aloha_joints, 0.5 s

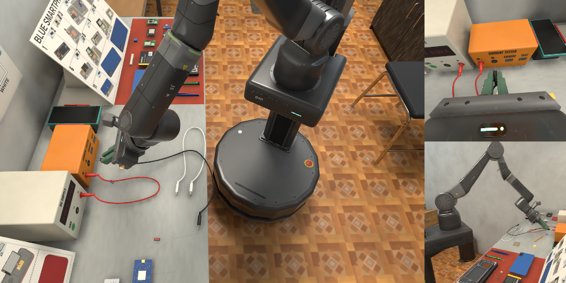R joints 24 57 81 91 -25 -66, 595 -341 70, 38 -63 -67, -85 -52 0, 8. Torso joints 488. Base. Camera 799 92 751, -49 -26 -83, -49 87 2
[0.418, 0.993, 1.409, 1.581, -0.438, -1.147, 0.07, 0.488, 0.000, 0.000, 0.000]

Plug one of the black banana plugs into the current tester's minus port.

[0.425, 1.036, 1.370, 1.541, -0.439, -1.116, 0.00, 0.488, 0.000, 0.000, -0.001]
